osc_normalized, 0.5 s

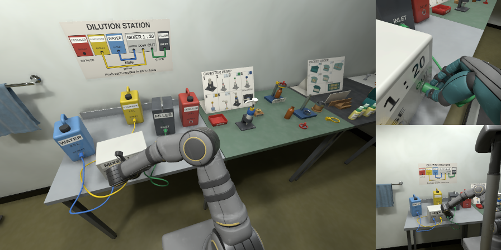R 470 229 51, 57 23 -79, 15 -97 -17, 9, tips 15 27 104, 18 47 105, 4 50 105. Base. Camera 22 136 658, 73 -21 -65, -27 -96 0

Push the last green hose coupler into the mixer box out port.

[-0.062, 0.000, 0.001, 0.001, -0.006, -0.044, 1.00, 0.000, 0.000, 0.000, -0.002, 0.003, -0.002, 0.000, 0.000, 0.000, 0.000, 0.000, 0.000]
